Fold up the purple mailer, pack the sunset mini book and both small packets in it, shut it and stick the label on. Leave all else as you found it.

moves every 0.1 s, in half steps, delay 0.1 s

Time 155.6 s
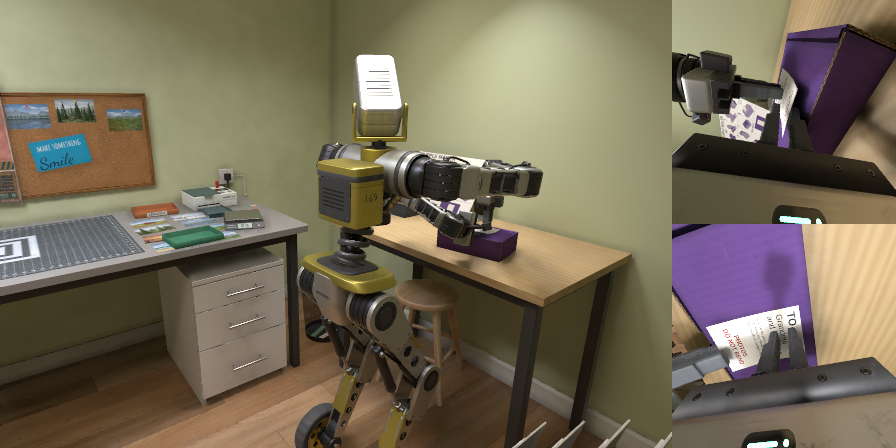C516 R639612618500600500567500574013e635554546 L626608604565527571482596480013e561578629

L474486479495518497500
L465486482493522498500
R497498497 L456484500487522500500
R490478491 L446484527481518506500
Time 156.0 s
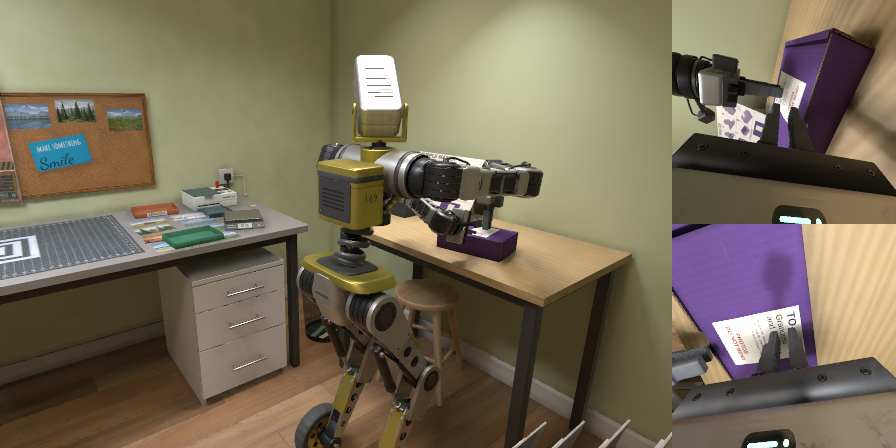C516 R639612618500600500567500574013e635554546 L621605600573529562481596479013e560576634

R480464479 L441484550479514511500
R470466466 L438482559477510512500e430472591
R464484457 L438482561477508514500
R461498454 L439482563477508514500
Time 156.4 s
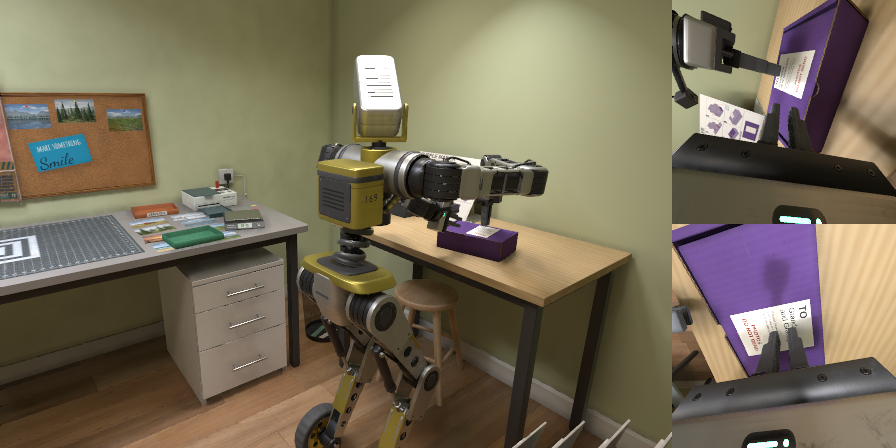C516 R635606614500600500567500574013e637552542 L609602609577542548472590467013e548573652

R466510461 L437484563477508514500
R477518476 L437484563477510514500
R489526487 L450486551483508512500
R494532494e501508496 L474492528491504505500
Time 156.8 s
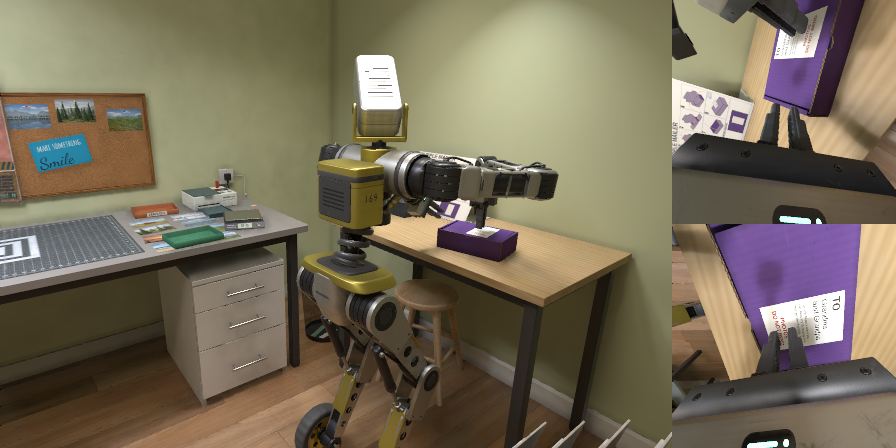C516 R628608606500600500567500574013e639553535 L595598622575557534460580455013e524566669

R497528497
R500514500 L503502501500498500500
R500492500
R500468500
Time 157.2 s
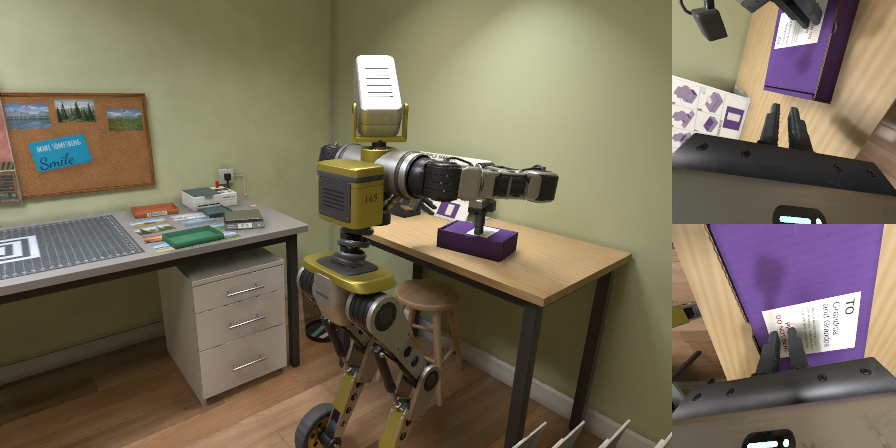C516 R628612605500600500567500574013e639555534 L592597625574560530457577453013e516563672

R501456502 L500500500
R500472500
hold
hold
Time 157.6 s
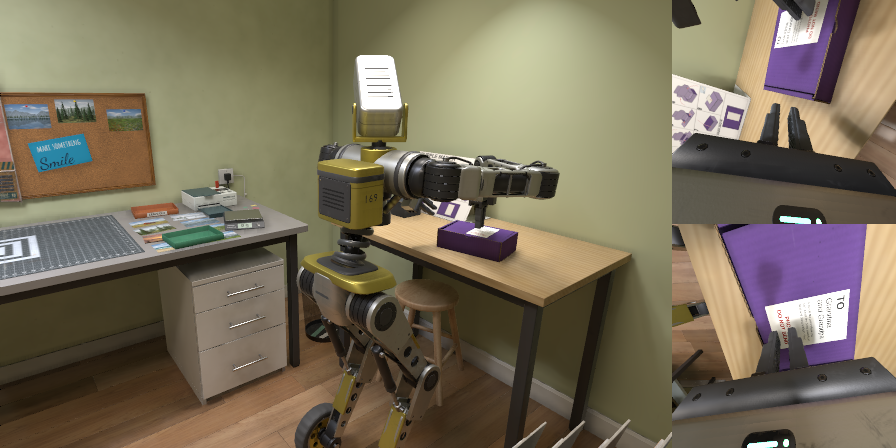C516 R627606605500600500567500574013e639552534 L592597625574560531457577452013e517563672

R518468479506500506540 L500500500500500500540
R532438457513500514540 L500500500500500500540
R541424446517500518540 L500500500500500500540
R539426447515500518527 L500500500500500500527
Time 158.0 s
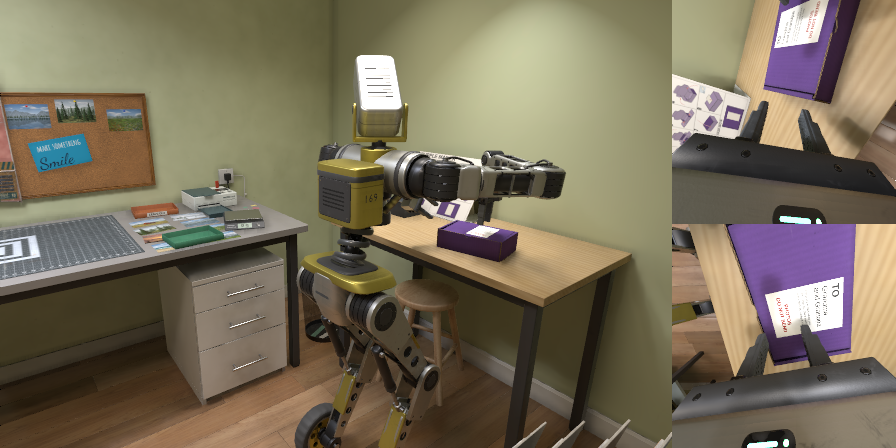C516 R631600601495600505567500574053e641550527 L592597625574560531457577452053e517563672

R538424449515500518500
R534430451514500516500
R521458470510500509500e499486458
R507486489
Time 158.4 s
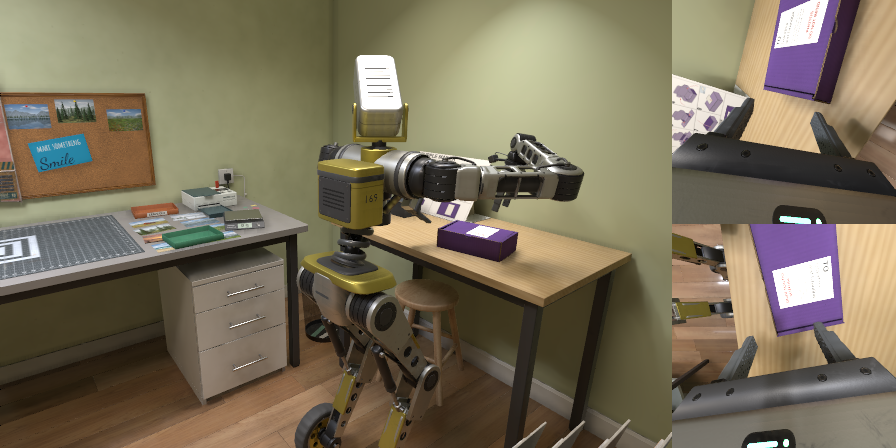C516 R639584590482597516567500574080e642548511 L592597625574560531457577452080e517563672

hold
hold
hold
L496488531495500504500
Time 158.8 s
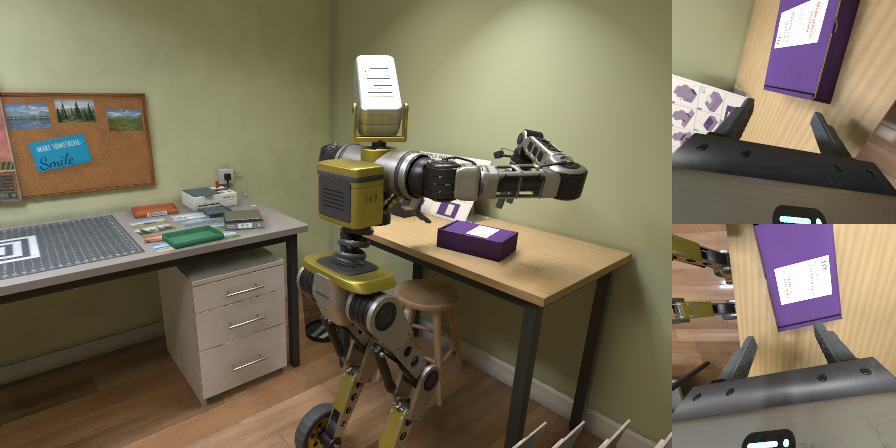C516 R640582588481597517567500574080e642546509 L592597625574560531457577452080e517563672

L493478559492500509500e429454522
L489472573492500509500
L490472571490500508500
L490472571490500508500
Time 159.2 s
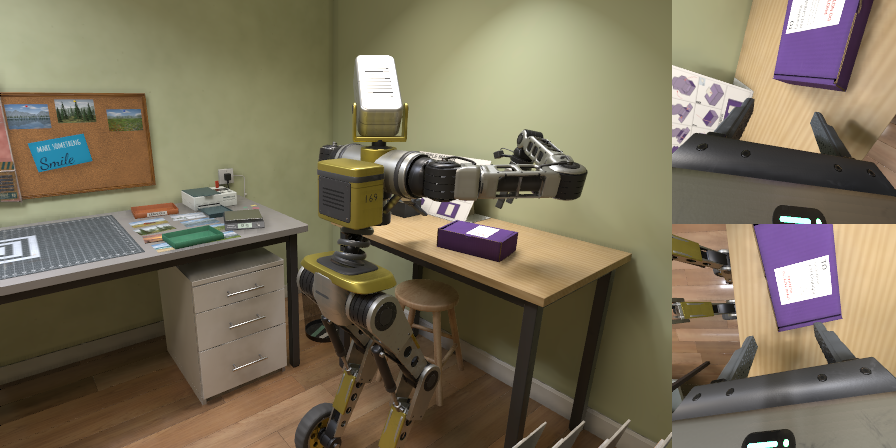C516 R640582588481597517567500574080e642546509 L590593637570565527453572449080e505556675

L491474568492500507500
L495484542495500504500
L499494515
R502500499
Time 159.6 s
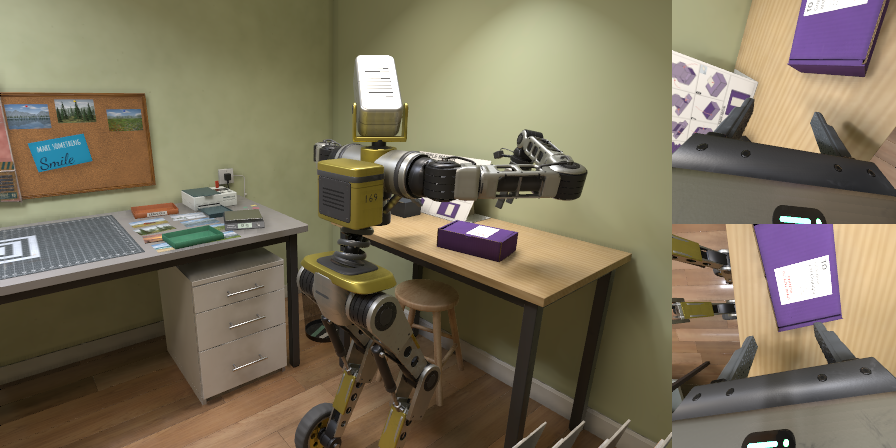C516 R640582588481597517567500574080e642546509 L589588648568570524450567445080e492551675

hold
hold
hold
hold
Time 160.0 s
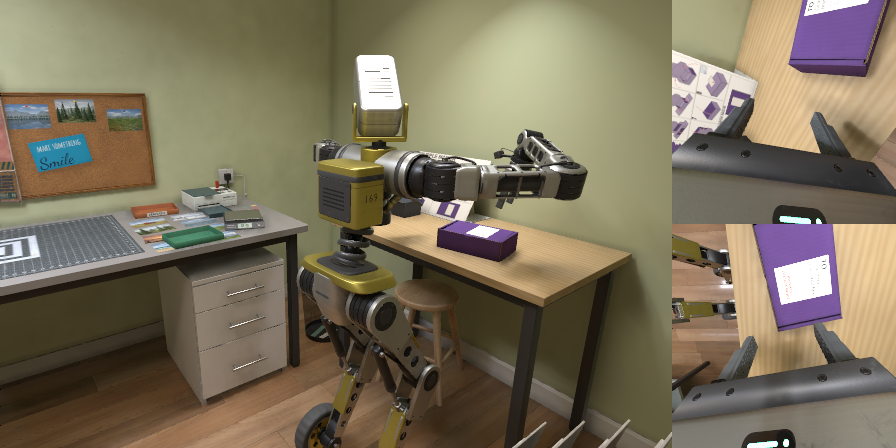C516 R640582588481597517567500574080e642546509 L589588648568569524451567445080e492551675

hold
hold
hold
hold
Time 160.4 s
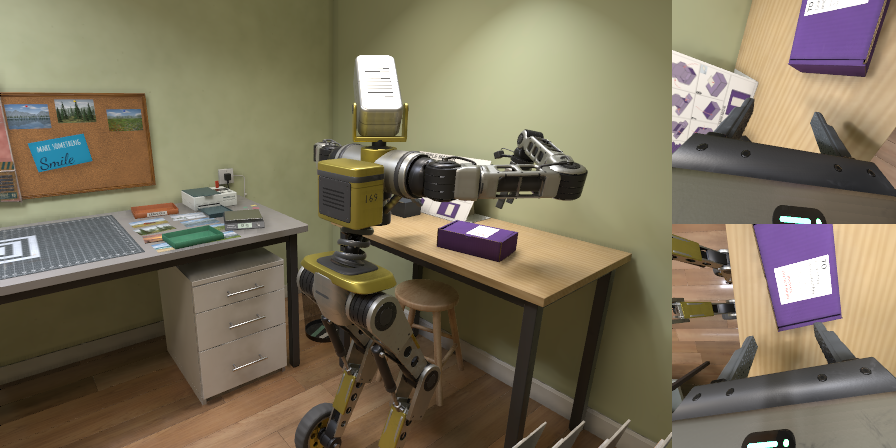C516 R640582588481597517567500574080e642546509 L589588648568569524451567445080e492551675

done
